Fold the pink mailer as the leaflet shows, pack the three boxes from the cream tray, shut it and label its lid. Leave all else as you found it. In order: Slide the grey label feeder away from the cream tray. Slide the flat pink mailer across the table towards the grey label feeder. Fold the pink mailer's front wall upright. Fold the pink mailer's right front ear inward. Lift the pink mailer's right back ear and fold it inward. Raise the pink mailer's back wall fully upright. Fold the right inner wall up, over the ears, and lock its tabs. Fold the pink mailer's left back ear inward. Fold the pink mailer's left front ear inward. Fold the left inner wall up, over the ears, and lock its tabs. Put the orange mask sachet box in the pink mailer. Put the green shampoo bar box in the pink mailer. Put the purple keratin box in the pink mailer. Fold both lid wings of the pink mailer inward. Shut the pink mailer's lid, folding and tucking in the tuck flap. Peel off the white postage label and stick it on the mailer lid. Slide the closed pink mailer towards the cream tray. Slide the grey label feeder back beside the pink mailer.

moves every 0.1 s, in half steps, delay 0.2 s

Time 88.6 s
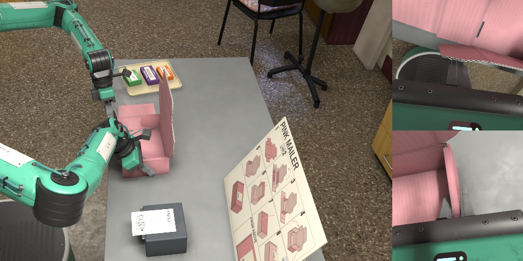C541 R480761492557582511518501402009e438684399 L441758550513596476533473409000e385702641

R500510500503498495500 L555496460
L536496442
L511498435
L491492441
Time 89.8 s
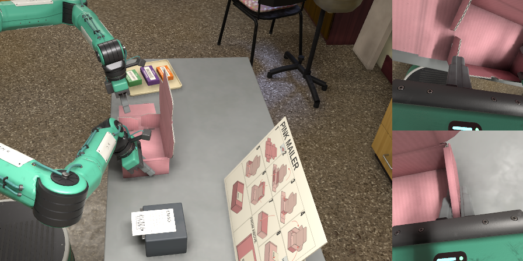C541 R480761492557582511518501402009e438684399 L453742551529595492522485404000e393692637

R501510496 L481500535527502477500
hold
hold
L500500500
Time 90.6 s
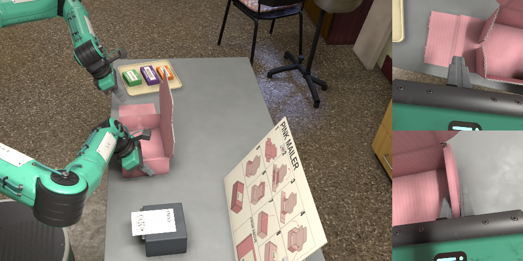C541 R480761492557582511518501402009e438684399 L449743560548587509519500402000e388690642

R501510496513500496500 L448532516511504433500e452566517
R501508494515502497500 L463534513511502433500e458576504
R501508494515502497500 L478542508511502433500e467582491
R501508496515502497500 L493550507511500433500e478584479
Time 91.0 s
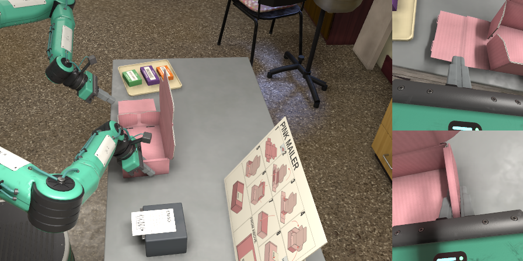C541 R480761492555581518518509402009e436685395 L437749564581557514517500401000e378703646

R501508496513500496500 L515538505512500441500e495564475
L546510507509502455500e511528478
L567488509507502467500e519502485
L569480510503500476500e521494488
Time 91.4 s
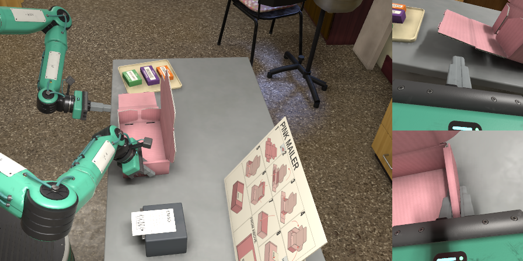C541 R480760491554580525517519403009e434686391 L438758566597516517517500401000e376715642

L562482508502500482500e518496489
L552486504498500487500e518496489
R500508498495500493500 L537480497478500489510e510502492
R500510500487500491500 L519460487447500489508e498506500
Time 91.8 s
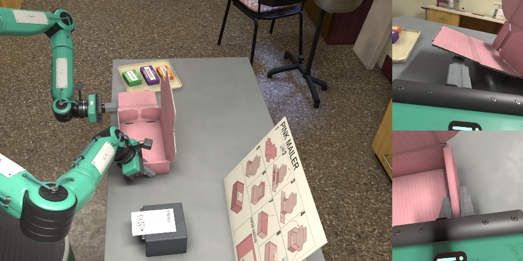C541 R480761491554580525517518403009e434686391 L452755568599499516516500401000e380715639

R500510502480500490500 L506448481422502491519e487510504
R500510502476500489500 L501446476410504492500e485512505
R500510498475502491507 L498460467410506492540e489520496
L499484453418506494500e495534483
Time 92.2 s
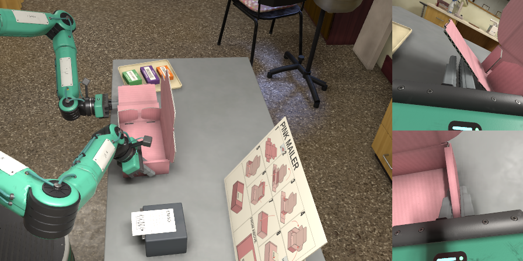C541 R480761492555581519518511402010e437685396 L456747565599499517515459410023e378716640

L502498441440506494511e508540469
L503504435468504498500e523536458
L509504436494500499505e536530450
R501510494499500494500 L514504442511496498500e544524443
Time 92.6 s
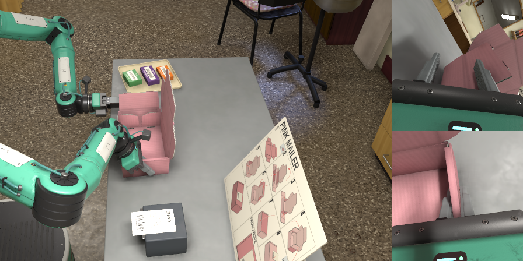C541 R480761492557582512518502402009e438684399 L456744555599503513510419442061e379724634

L525504458518496500500e540512453
L539502479516500503500e529494475
L538502493515504505500e520482494
L525504499519506508500e514478503
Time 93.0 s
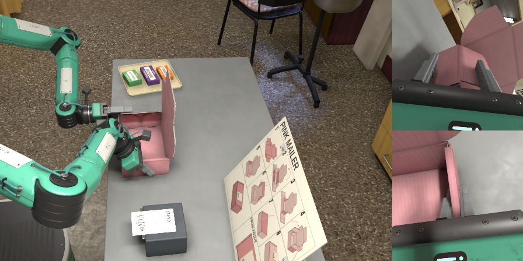C541 R480761492557582511516502401009e438684399 L460745545599501515510422438066e387726625

L511508496533508517497e515472505
L505512493552510525500e525458507
L504516493563512533492e532448502
L503520495568512538500e537442497
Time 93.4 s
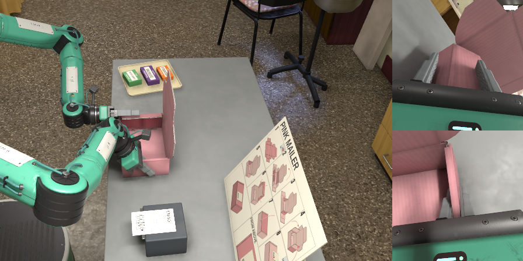C541 R480761492557582509516500401009e439684400 L465746544599507510513436424063e390720626

R500510498 L500522498563510543493e538442493
L498526502554508545500e535448491
L493526505540506547491e526456493
L491530506525506548500e516464499
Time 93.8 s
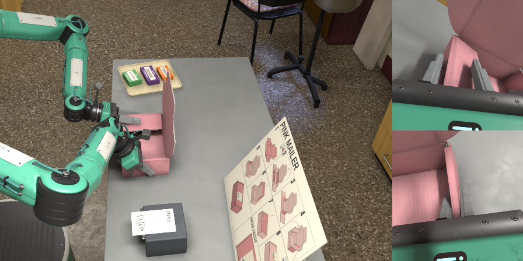C541 R480761492557582509516500401009e439684400 L465750543595529510517479404050e398709625

L490528510511504547491e509468504
L492524511503500547500e507470507
L500516510497500546495e507468504
L511512508495500548500
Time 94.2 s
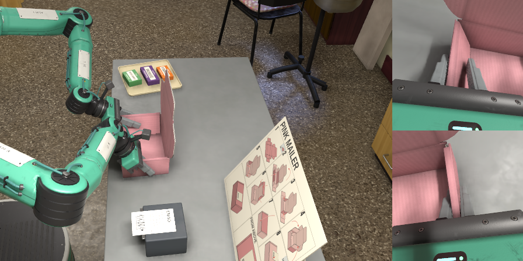C541 R480761492557582511518501402009e439684400 L464755544582556513516499401032e400702625

L525508509494500542500
L538510516494498529500
L537510518497498516500
L523510517
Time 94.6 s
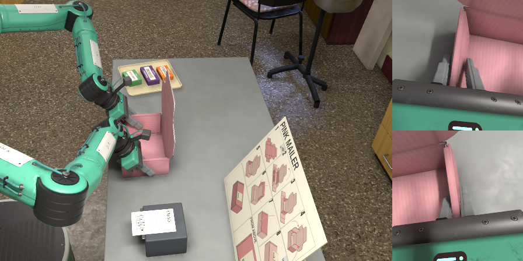C541 R480761492557582509515500401009e439684400 L466757545560579509515499401027e402697625

L511508514
hold
hold
L513508509504504499507
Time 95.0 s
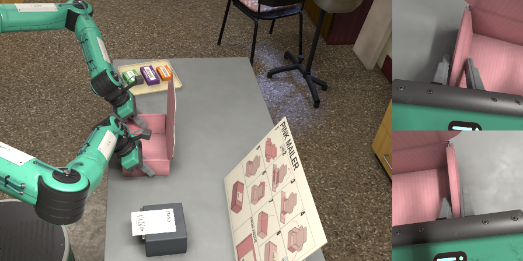C541 R480761491557582507513499401010e439684401 L469757545556582507515498401028e402697625

L518508504504508499500
L522510504505506497500
L518506502
L511504504502500498500
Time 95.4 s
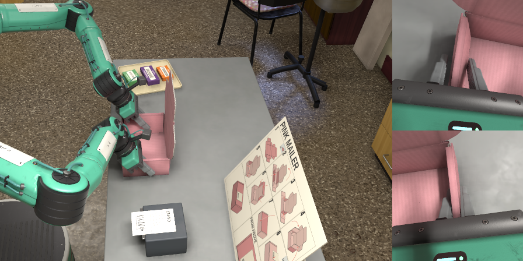C541 R480761492557582510516500401010e439684400 L472759546557582506511499401035e402697625

L503502505500500500474
R499510496501498494500
R499510496501500494500 L499500506
R499510496501502494500
